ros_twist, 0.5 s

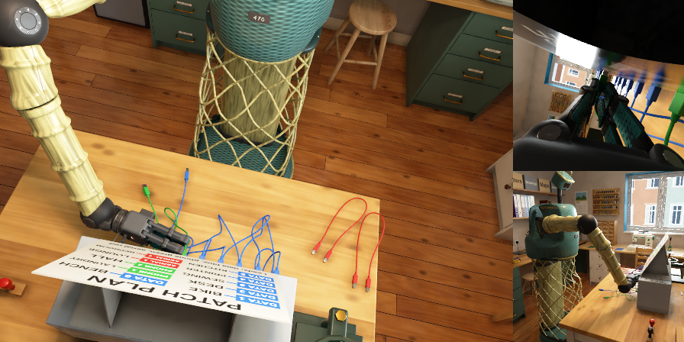R 773 -65 150, 16 99 0, 0 0 -100, 11. Base. Camera 1090 76 1146, -50 1 -86, -19 98 12

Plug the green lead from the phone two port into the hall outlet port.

twist: {linear: {x: 0.027, y: 0.001, z: -0.002}, angular: {x: 0.00, y: 0.00, z: 0.00}}
gripper: {position: 0.000}
cmd_vel: {linear: {x: 0.000, y: 0.000}, angular: {z: 0.000}}
